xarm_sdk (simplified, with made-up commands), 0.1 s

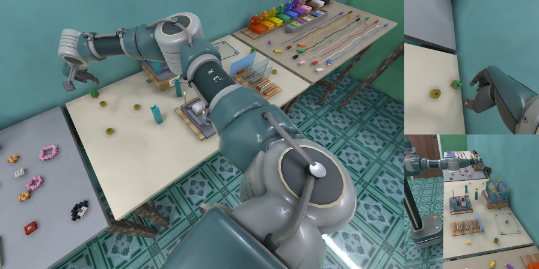R 788 -160 89, 24 -36 -90, 83 55 0, 22, tips 15 21 124, 15 72 126, 6 43 74, -10 40 66, -21 39 59. Base. Head -48 57. Camera 102 -55 533, 36 -41 -84, -74 -67 0
arm.set_servo_cartesian([787.8, -159.8, 89.1, 179.7, 25.5, 123.3])
arm.set_gripper_position(192)
arm.move_thumb(14.8, 21.0, 124.3)
arm.move_index(15.5, 72.4, 125.7)
arm.move_middle(6.1, 43.2, 74.0)
arm.move_ring(-10.2, 40.3, 65.6)
arm.move_little(-21.3, 39.4, 59.2)
base.move(0.0, 0.0, 0.0)
head.move(-47.9, 56.8)

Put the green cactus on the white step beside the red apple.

arm.set_servo_cartesian([806.8, -160.5, 68.4, 179.8, 27.4, 124.1])
arm.set_gripper_position(190)
arm.move_thumb(14.9, 20.8, 124.3)
arm.move_index(15.4, 71.9, 125.7)
arm.move_middle(5.7, 43.5, 73.6)
arm.move_ring(-10.3, 40.4, 65.1)
arm.move_little(-21.6, 39.4, 58.5)
base.move(0.0, -0.1, 0.0)
